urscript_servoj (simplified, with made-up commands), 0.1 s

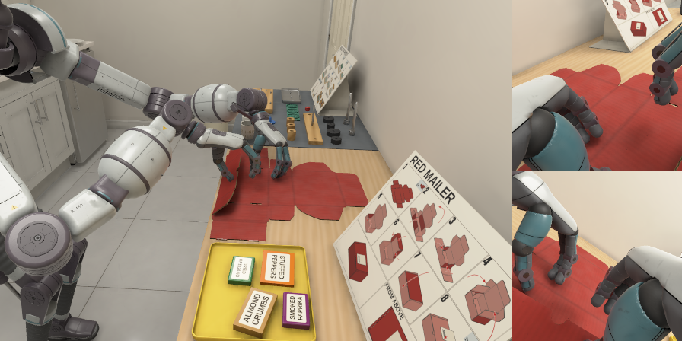R joints 71 29 -52 114 8 -83 56, 773 -36 929, 32 0 -95, 95 1 32, 48, tips 23 25 153, 29 93 155, 6 93 155. L joints 76 29 -41 82 69 -63 6, 852 65 885, -13 -36 -92, -86 51 -7, 44, tips 23 -28 153, 30 -92 155, 6 -93 153. Torso joints 440. Base. Camera 847 -1011 1460, -3 88 -47, 100 4 3
right: servoj([1.2392, 0.5050, -0.9091, 1.9884, 0.1353, -1.4565, 0.9714])
right: rq_move(152)
right: set_thumb([0.023, 0.025, 0.153])
right: set_index([0.029, 0.093, 0.155])
right: set_middle([0.006, 0.093, 0.155])
left: servoj([1.3209, 0.5064, -0.7233, 1.4293, 1.2005, -1.1019, 0.1002])
left: rq_move(160)
left: set_thumb([0.023, -0.028, 0.153])
left: set_index([0.030, -0.092, 0.155])
left: set_middle([0.006, -0.093, 0.153])
set_torso([0.440])
set_base([0.000, 0.000, 0.0000])

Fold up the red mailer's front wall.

right: servoj([1.2364, 0.5453, -0.8617, 2.0792, 0.2204, -1.5246, 0.9678])
right: rq_move(160)
right: set_thumb([0.024, 0.028, 0.153])
left: servoj([1.3319, 0.5137, -0.7235, 1.4497, 1.1965, -1.1285, 0.1312])
left: rq_move(151)
left: set_thumb([0.022, -0.024, 0.153])
left: set_index([0.030, -0.092, 0.154])
left: set_middle([0.005, -0.092, 0.154])
set_base([0.000, 0.000, -0.0001])
